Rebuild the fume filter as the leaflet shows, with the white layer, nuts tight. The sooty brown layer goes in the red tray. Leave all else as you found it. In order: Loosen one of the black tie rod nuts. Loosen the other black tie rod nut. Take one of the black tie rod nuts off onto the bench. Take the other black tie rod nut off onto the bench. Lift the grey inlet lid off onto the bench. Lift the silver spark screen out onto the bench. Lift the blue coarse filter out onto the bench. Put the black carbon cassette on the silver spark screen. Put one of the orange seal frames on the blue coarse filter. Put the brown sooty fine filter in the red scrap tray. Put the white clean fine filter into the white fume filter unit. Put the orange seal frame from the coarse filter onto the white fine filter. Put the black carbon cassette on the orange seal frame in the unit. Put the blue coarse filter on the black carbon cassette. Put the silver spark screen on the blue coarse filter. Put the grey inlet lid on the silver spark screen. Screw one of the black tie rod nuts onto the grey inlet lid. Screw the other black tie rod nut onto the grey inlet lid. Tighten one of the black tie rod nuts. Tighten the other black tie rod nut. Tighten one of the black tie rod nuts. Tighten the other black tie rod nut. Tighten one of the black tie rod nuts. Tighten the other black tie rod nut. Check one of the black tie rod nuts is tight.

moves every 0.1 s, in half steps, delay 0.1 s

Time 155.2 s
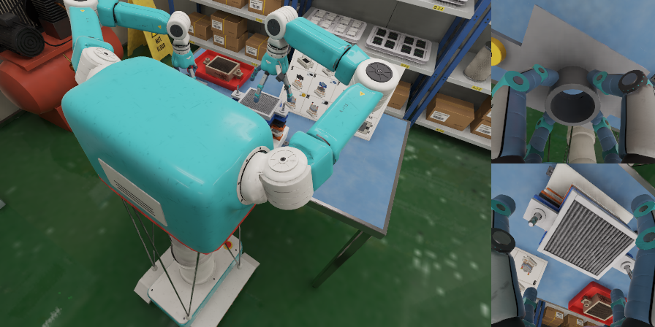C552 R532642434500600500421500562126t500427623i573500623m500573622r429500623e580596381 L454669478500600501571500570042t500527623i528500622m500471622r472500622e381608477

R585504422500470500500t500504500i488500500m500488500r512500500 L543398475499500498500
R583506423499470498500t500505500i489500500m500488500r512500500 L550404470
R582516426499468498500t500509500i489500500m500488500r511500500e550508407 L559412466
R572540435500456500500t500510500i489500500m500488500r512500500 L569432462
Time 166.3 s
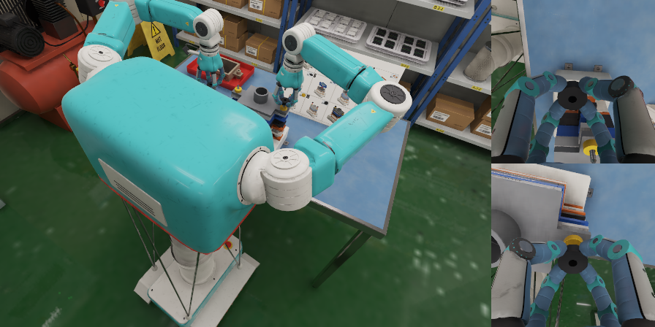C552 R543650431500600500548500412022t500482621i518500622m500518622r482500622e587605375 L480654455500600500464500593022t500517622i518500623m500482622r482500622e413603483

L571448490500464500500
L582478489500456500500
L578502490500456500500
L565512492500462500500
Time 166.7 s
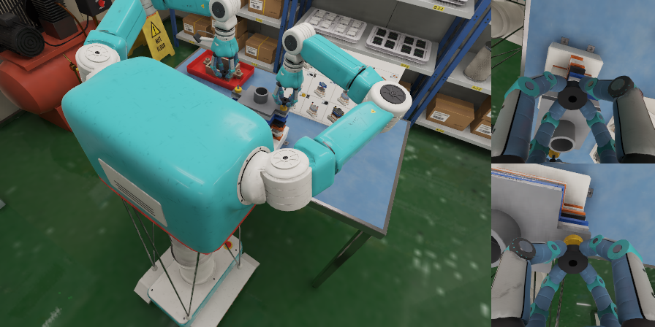C552 R543650431500600500548500412022t500482621i518500622m500518622r482500622e587605375 L494642453500600500443500582022t500517623i518500623m500482622r482500622e427596481

L540520494500478500500
L515524497
L502516499
L499504498502500499500
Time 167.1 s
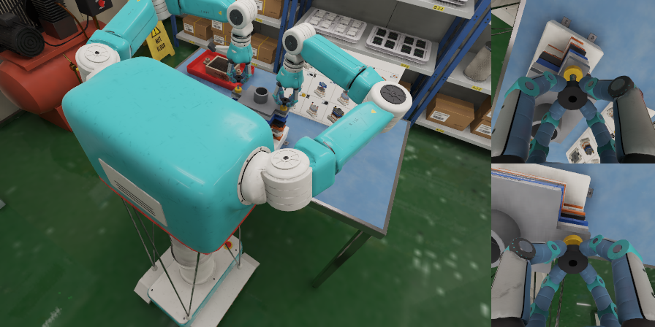C552 R543650431500600500548500412022t500482621i518500622m500518622r482500622e587605375 L503647452499600500429500571022t500517623i518500623m500482622r482500622e436598479

hold
hold
R499500498500502500500 L497500499
R499504498500504500500 L497504499
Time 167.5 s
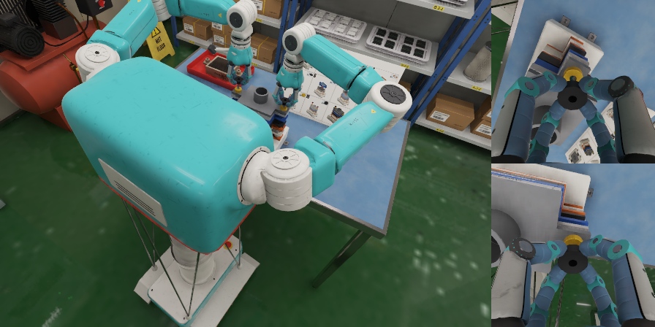C552 R543650431500600500548500412022t500482621i518500622m500518622r482500622e587605375 L503647452500600500429500571022t500517623i518500623m500482622r482500622e436598479

R499506498500512500500 L499508498
R499506498500526500500 L499510498
R499502498500562500500 L499510498
R498498497500598500500e502492496 L499506498
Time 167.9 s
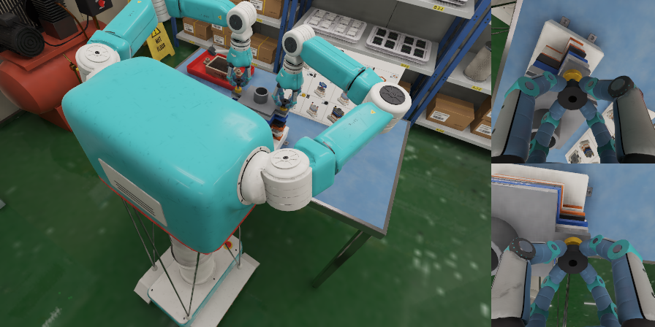C552 R543652431500600500538500408022t500482621i518500622m500518621r482500622e587606375 L503649452500600500429500571022t500517623i518500623m500482622r482500622e436599480

R498498497500614500500 L499502498
R499498498500618500500
R499498498500620500500 L499498498
R499498498501618502500e502490496
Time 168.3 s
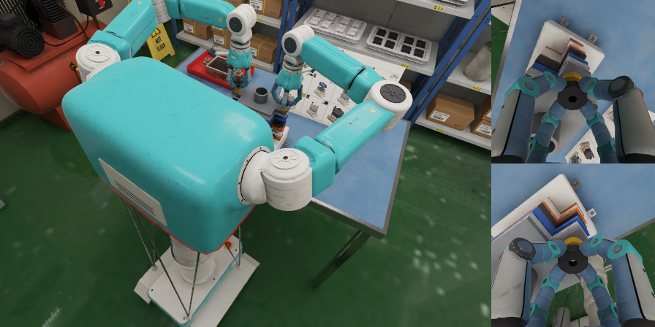C552 R543652431500600500463500407022t500482621i518500622m500518621r482500622e587604375 L503651452500600500429500571022t500517623i518500623m500482622r482500622e436600480

R499498498501618502500
R499498498498618501500
R499498498498620501500
R499498498500618500500
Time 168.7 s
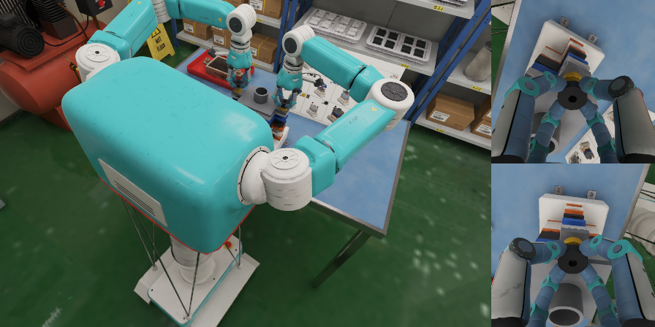C552 R543652431500600500405500469022t500482621i518500622m500518622r482500622e587603375 L503651452500600500429500571022t500517623i518500623m500482622r482500622e436600480

R499498498500618500500
R499498498500618500500e501488497
R499498498500618500500
R499498498500620500500
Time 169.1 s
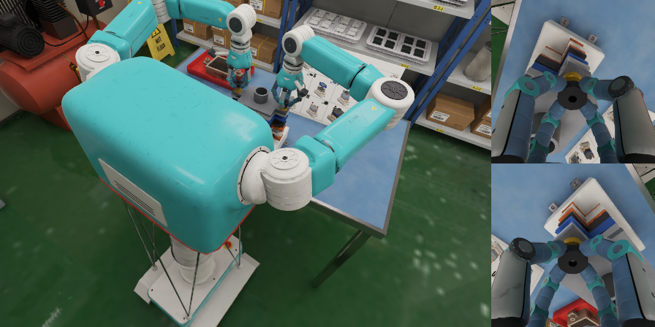C552 R543652431500600500415500553022t500482621i518500622m500518622r482500622e587601375 L503651452500600500429500571022t500517623i518500623m500482622r482500622e436600480

R501498497500620500500
R501498497501618502500
R501498497501618502500e501488497
R501498497498618501500
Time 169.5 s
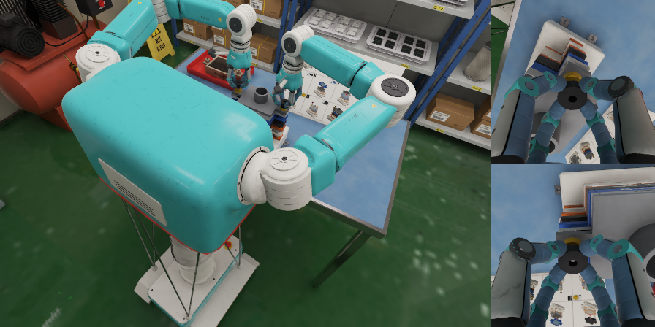C552 R543652431500600500486500599022t500482621i518500622m500518622r482500622e587600375 L503651452500600500429500571022t500517623i518500623m500482622r482500622e436600480

R499498498498618501500
R501498497500620500500
R501498497500620500500
R499498498500618500500e497486499
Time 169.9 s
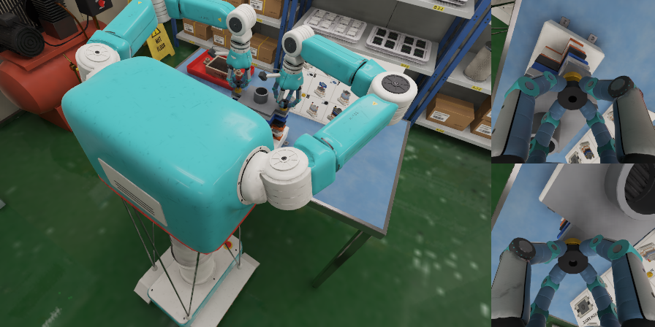C552 R543652431500600500567500574022t500482621i518500622m500518622r482500621e587598375 L503651452500600500429500571022t500517623i518500623m500482622r482500622e436600480

R501498497500618500500
R501498497500618500500t500510495i484500492m500485493r516500492
R499498498500618500500t500504499i494500498m500495498r506500498
R499498498501610502500t500499500i501500500m500501500r499500500e499484496
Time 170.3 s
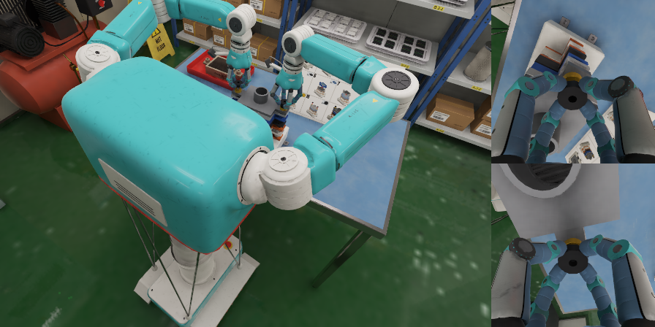C552 R543652431500600500600500497023t500482621i518500622m500518622r482500622e586595375 L503651452500600500429500571022t500517623i518500623m500482622r482500622e436600480

R499498498501570502500t500498500i502500500m500502500r498500500
R499500498500528500500t500497500i503500500m500503500r497500500
R499500498t500497500i503500500m500503500r497500500
hold
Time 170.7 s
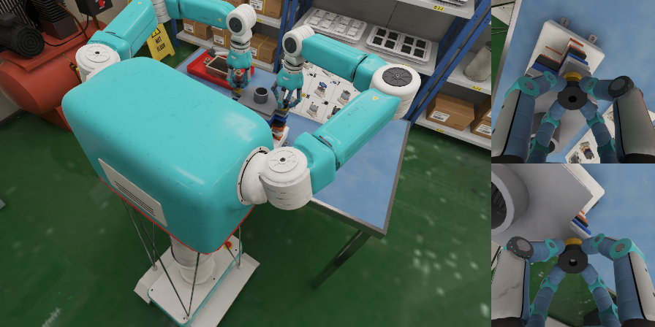C552 R543652431500600500584500446028t500479622i520500622m500520622r479500622e586593374 L503651452500600500429500571022t500517623i518500623m500482622r482500622e436600480

Rt500498500i504500500m500503500r497500500
R499496498500498500500t500498501m500504501r497500501 L499500498500502500500
Rt500497501i503500501r497500501 L499504498500506500500
Ri502500501r497500501 L499506498500512500500
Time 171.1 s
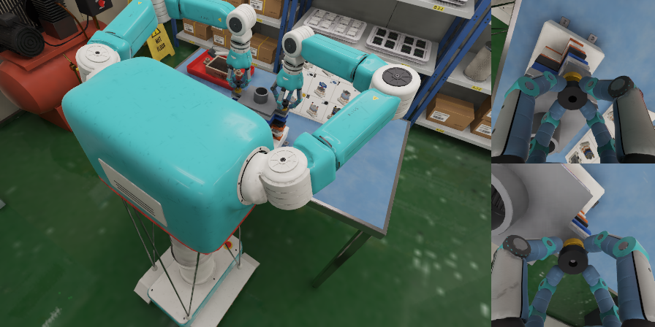C552 R543652431500600500585500447034t500476622i524500622m500524622r476500622e586593374 L503651452500600500430500571022t500517623i518500623m500482622r482500622e436600480

R499498498502492499500 L499506498500526500500
R499498498502452499500t500499500i501500500m500501500 L499502498500562500500
R499496498500406500500 L500500500500596500500t500488494i483500491m500517492r516500492
R499496498500384500500 L500500500500614500500i484500492m500516492r515500493
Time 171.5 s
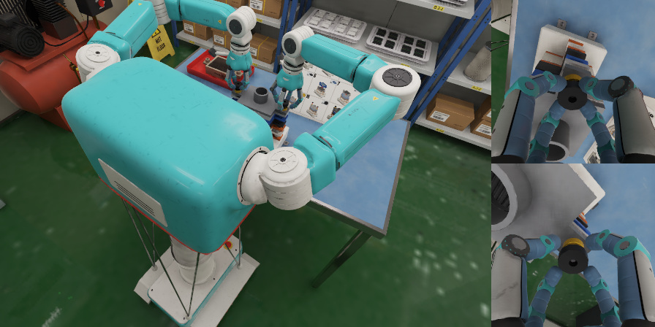C552 R543652431500600500591500459038t500474623i526500623m500526623r474500623e586594374 L503652452500600500449500586022t500517623i518500623m500481622r482500622e436601480

R499498498500380500500 L499500498500618500500i483500491m500517491r516500492
R499498498500378500500 L497500499502618499500t500486493i480500490m500520490r518500491
R500498500501378497500e499508503 L497500499500620500500t500485492i478500488m500522489r520500489
R497496499502378499500 L497500499500620500500t500484491i477500487m500523487r521500488
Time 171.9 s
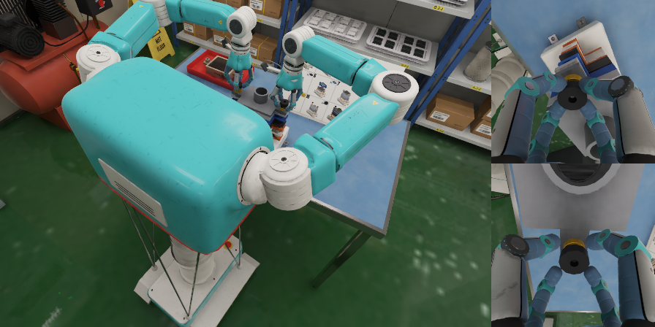C552 R543652431500600500590500544039t500474623i526500623m500526623r474500623e587597374 L503652452500600500530500595022t500517623i518500623m500482622r482500622e436603480

R497496499500378500500 L497500499500620500500
R499498498499380498500 L497500499500618500500
R499498498501378497500e502504499 L497500499500618500500
R497496499500378500500 L497500499500618500500
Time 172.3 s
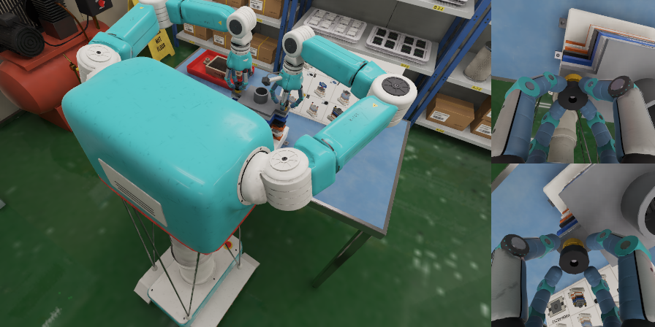C552 R543652431500600500522500597039t500474623i526500623m500526623r474500623e587599375 L503652451500600500593500537022t500517622i518500622m500482622r482500622e436605480

R499496498500380500500 L497500499500618500500
R499498498500380500500 L498500501500618500500
R499498498500378500500 L498500501500620500500
R498496501502380499500e500502500 L497500502500618500500
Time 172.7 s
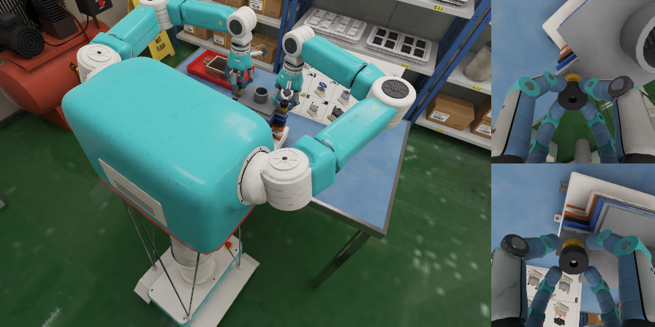C552 R543652431500600500438500578039t500474623i526500623m500526623r474500623e587601375 L503652451500600500588500453022t500517622i518500622m500482622r482500622e437607480

R500498500502380499500 L497500502500618500500e494498502
R499496498501380497500 L498500501500618500500
R497496499499378498500 L498500501502618499500
R497500499500378500500 L498500501500620500500
